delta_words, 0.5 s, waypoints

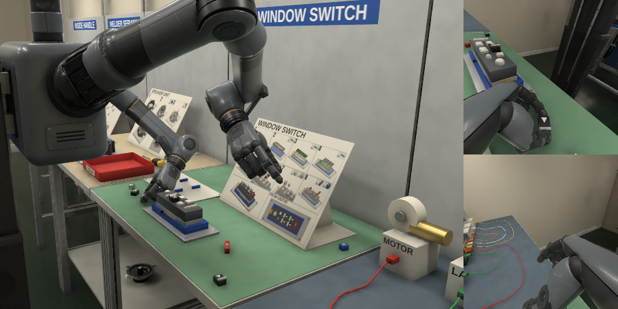R 95 276 878, 62 77 -12, -19 -1 -98, 45, tips 17 4 124, 27 88 125, 6 44 75, -13 40 66. L -273 507 1337, -68 73 -3, -20 -15 97, 9, tips 16 -29 123, 25 -65 125, 6 -44 72, -13 -40 64. Base. Camera 521, 0 26 97, 100 -2 0

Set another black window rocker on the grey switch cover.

R near 1 cw 1 open 1t500499500i500500500m500500500r500500499 L right 21 up 82 near 23 ccw 10 close 9t502491498i499509498m500500494r500500495 B500500500
